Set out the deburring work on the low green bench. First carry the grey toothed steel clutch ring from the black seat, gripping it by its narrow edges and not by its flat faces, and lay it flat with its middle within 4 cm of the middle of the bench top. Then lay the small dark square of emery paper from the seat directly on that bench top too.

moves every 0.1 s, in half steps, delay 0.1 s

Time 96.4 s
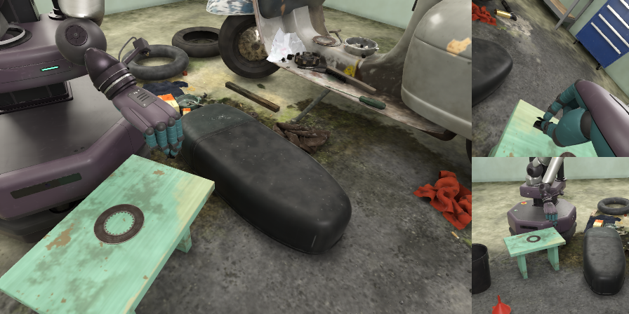C540 R464596367508600495588491453000t515541623i518554624m506545563r490543556l478542551e439477429

R456574480507500516500
R474566490504500510500e545560473
R487552495e537552489
R494538498501500503500e527542496
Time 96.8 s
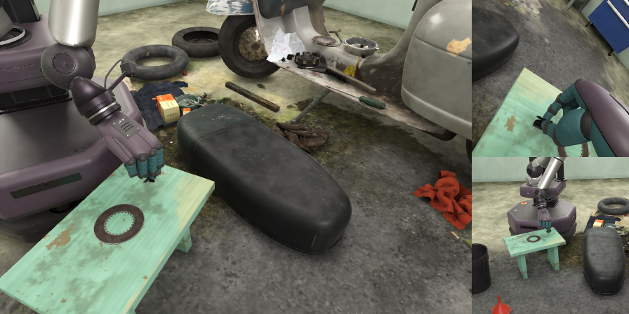C540 R457607363499600499588501453000t515541623i518554624m506545563r490543556l478542551e446486424

hold
R500510500
hold
hold
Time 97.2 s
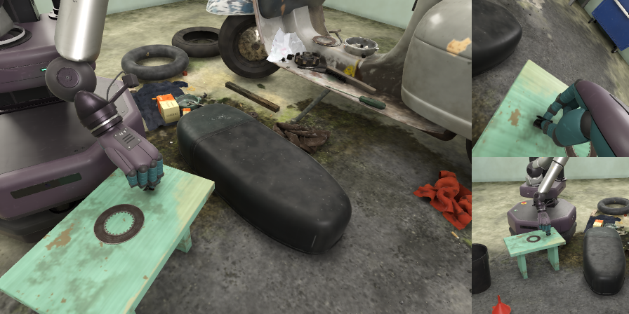C540 R456611363498600500588502453000t515541623i518554624m506545563r490543556l478542551e448489423

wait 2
Rt501507497i500493497m500500502r500500502l500499501
Rt500496500i499503500m500498504r500497503l501498505
Rt500489501i498510501m500499509r500499505l501497506
Rt500487502i498512502r500499504l501498506
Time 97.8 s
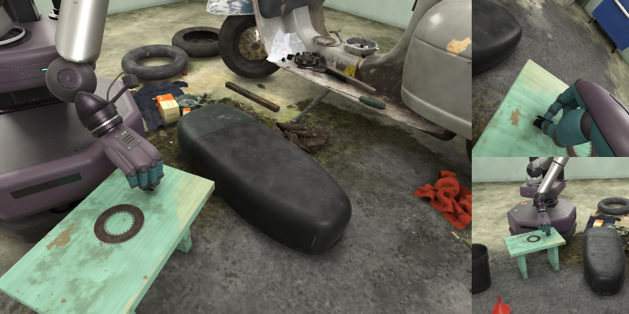C540 R456611363498600500588502453000t515539623i517555624m506543566r490541559l479540554e448489423

Rt500491501m500500505r500500503l500499504
Ri499503500m500500502r500500502l500500502
Rm500500502r500500502l500500502
Rr500500502
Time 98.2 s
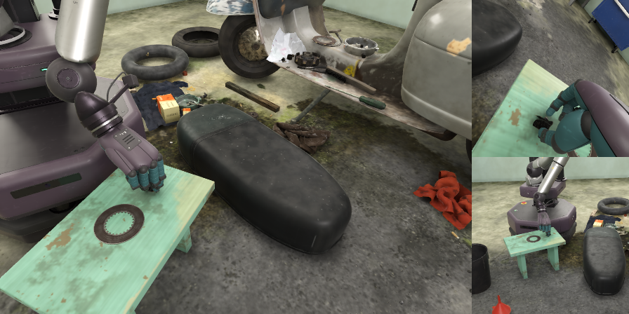C540 R456611363498600500588502453011t515528624i515565625m506543574r490541564l479539559e448489423

Rr500500502
Rr500500502
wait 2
R498486499t500487500i500513500
R497472501t500484500i500517500
R495452502499500497500t500486500
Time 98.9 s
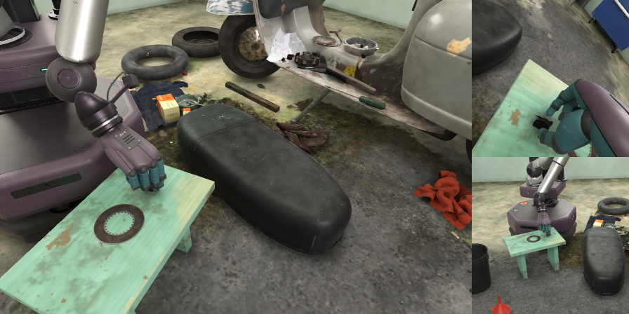C540 R456610363498600500588502453021t515522624i515572625m506543574r490541566l479539560e447488423

R494436504497500492500i500506500e459444516
R486422507491500484500e458448531
R480416513484500474500
R471418519481500467500
